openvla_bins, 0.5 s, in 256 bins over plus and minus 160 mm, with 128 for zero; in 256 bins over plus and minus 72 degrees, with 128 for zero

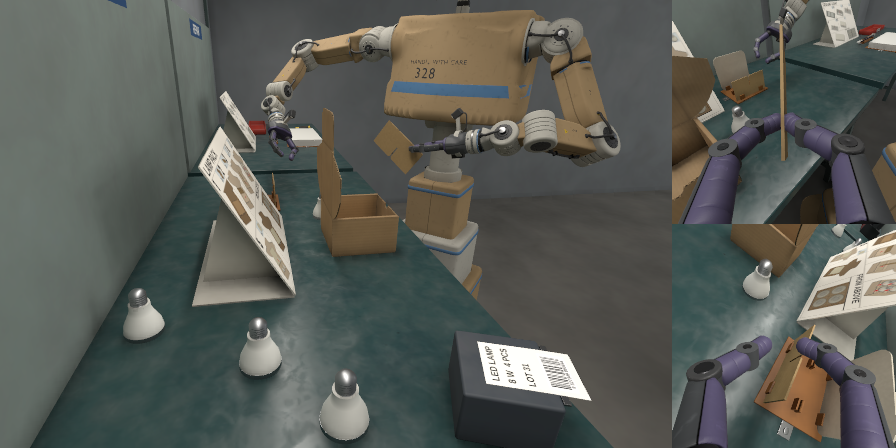R -162 -223 1234, 26 81 -53, -73 -19 -65, 22, tips 0 -19 146, 0 19 146. L 217 -209 1051, -81 -2 59, 56 -30 77, 0, tips 0 6 145, 0 -7 146. Base. Camera 422, 2 -92 -39

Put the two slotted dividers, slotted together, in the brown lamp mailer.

92 139 147 152 177 115 45 128 128 128 128 128 128 128 128 128 128 128 128 1 128 128 129 128 128 127 128 128 128
